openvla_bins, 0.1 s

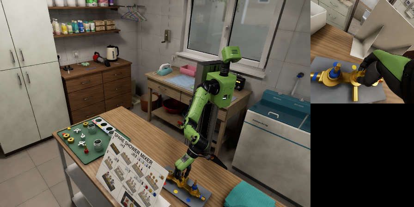R 149 406 1109, -1 89 46, -91 18 -38, 16, tips 16 30 124, 24 61 125, 6 62 125, -10 43 55. Base. Camera 1775, 3 -88 -47

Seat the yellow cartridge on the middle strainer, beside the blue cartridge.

128 128 128 128 128 128 3 128 124 130 128 130 129 128 129 129 128 128 128 128 128 128
